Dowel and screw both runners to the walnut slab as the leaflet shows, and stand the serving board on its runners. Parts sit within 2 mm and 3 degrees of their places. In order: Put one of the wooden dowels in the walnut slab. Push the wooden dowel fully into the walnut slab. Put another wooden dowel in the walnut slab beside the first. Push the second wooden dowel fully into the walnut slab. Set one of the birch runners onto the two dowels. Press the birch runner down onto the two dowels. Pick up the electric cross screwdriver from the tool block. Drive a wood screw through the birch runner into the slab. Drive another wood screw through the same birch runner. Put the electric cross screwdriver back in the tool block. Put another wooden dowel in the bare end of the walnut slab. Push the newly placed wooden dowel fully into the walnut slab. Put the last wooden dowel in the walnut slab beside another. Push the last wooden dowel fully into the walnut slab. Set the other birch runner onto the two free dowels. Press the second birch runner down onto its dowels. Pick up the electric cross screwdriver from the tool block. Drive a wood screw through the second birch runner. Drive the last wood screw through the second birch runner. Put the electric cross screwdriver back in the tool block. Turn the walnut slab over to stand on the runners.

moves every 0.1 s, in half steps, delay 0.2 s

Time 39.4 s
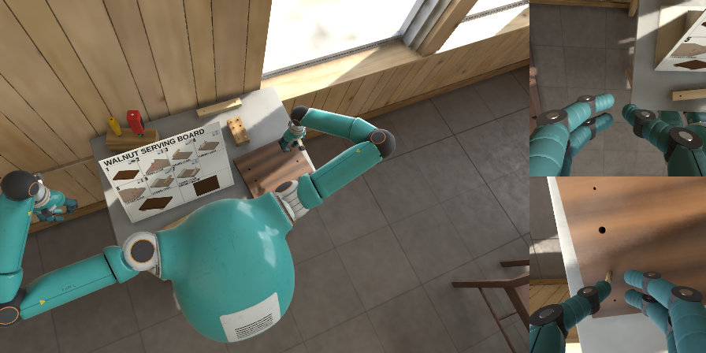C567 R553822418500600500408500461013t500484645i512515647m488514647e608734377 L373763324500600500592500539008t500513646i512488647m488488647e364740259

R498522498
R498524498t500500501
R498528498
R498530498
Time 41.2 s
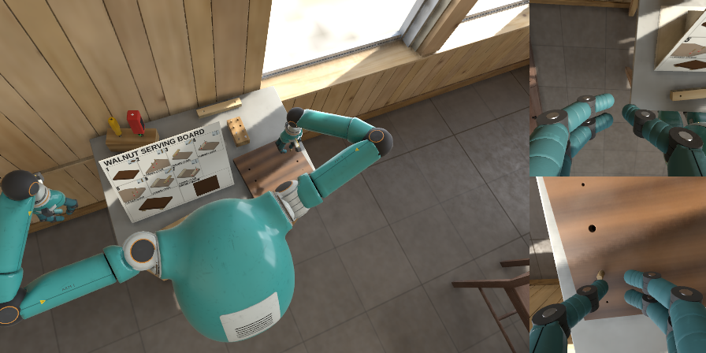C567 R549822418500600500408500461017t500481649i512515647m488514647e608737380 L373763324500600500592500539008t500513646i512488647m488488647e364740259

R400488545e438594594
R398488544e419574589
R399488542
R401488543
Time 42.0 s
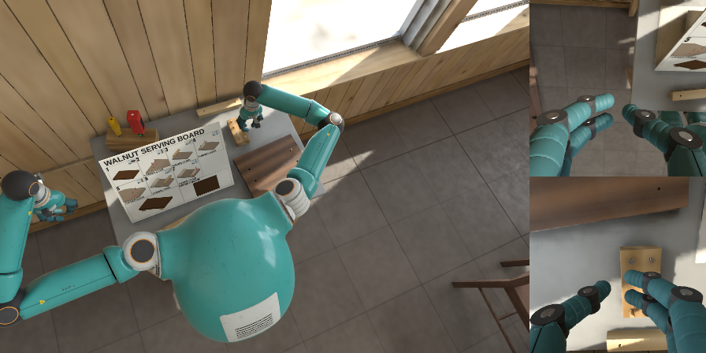C567 R511813435500600499408499461013t500484646i512515647m488514647e578767413 L373763324500600500592500538008t500513646i512488647m488488647e364740259

R465530516
R487534506
R498522500
hold
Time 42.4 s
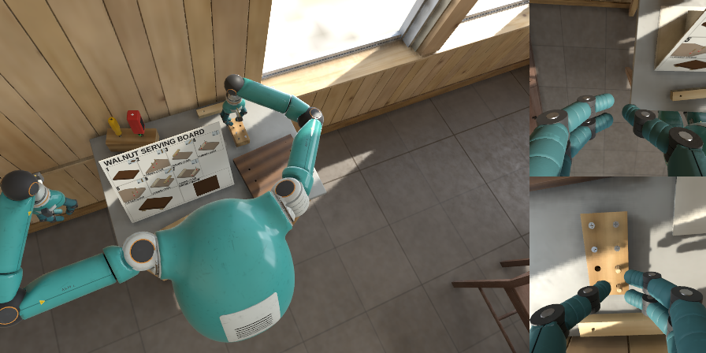C567 R494816442500600499408500461013t500484646i512515647m488514647e564771418 L373763324500600500592500538008t500513646i512488647m488488647e364740259

R502502500
hold
R500500500
hold
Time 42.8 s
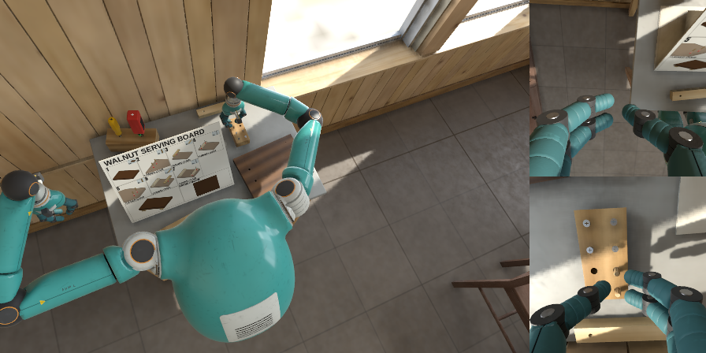C567 R494819442499600500408499461013t500484646i512515647m488514647e564772418 L373763324500600500592500538008t500513646i512488647m488488647e364740259

R500506500
R500514500500500498500
R500520500
R500520500
R502520500
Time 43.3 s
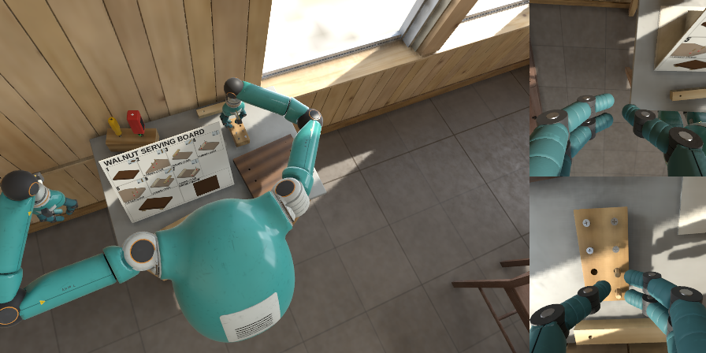C567 R494820442500600500408499461013t500484646i512515647m488514647e564773418 L373763324500600500592500538008t500513646i512488647m488488647e364740259

R502518500
R500512500
hold
hold
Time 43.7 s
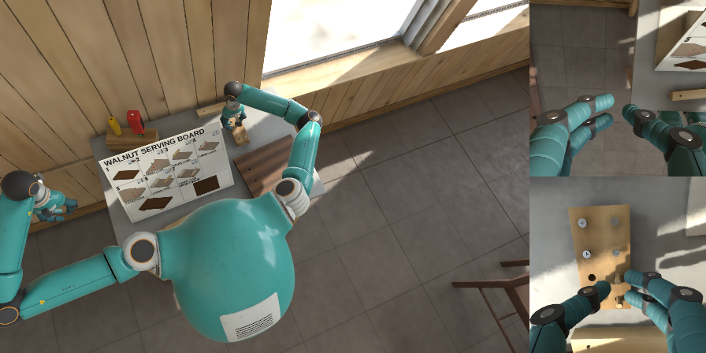C567 R494825442500600500408500462013t500484646i512515647m488514647e564775418 L373763324500600500592500538008t500513646i512488647m488488647e364740259

hold
R498502502
hold
hold
hold
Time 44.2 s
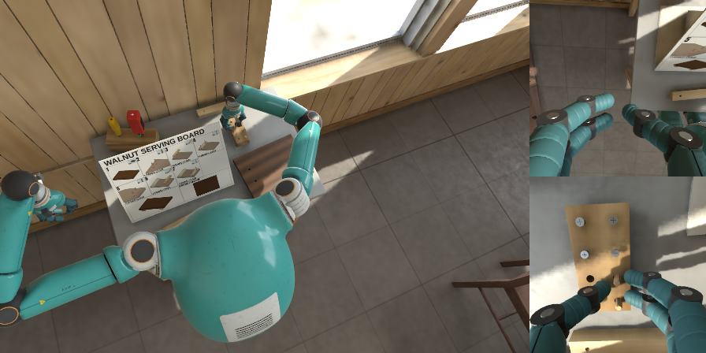C567 R494825442500600500408500462013t500484646i512515647m488514647e564775418 L373763324500600500592500538008t500513646i512488647m488488647e364740259

Rt500506500i500495500m500495500
hold
Rt500506500i500495500m500495500
Rt500506500i500494500m500495500
Rt500505500i500494500m500495500
Rt500501499i500499499m500495500
